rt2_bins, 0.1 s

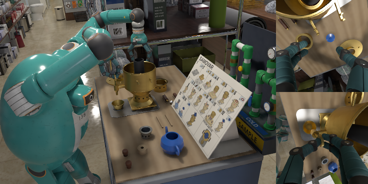R 258 182 200, 35 14 -92, 86 33 38, 0, tips 0 -8 144, 12 7 146, -12 6 146. L 361 377 212, 0 0 -100, -98 20 0, 69, tips 0 44 145, 12 -43 147, -12 -43 147. Base. Camera 564 -986 727, -15 87 -46, 99 13 -7

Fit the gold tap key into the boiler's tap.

0 128 128 123 128 128 128 255 128 128 128 128 128 128 128 128 128 128 128 128 128 128 128 114 128 128 128 128 128 128 128 128 128 128 128 128
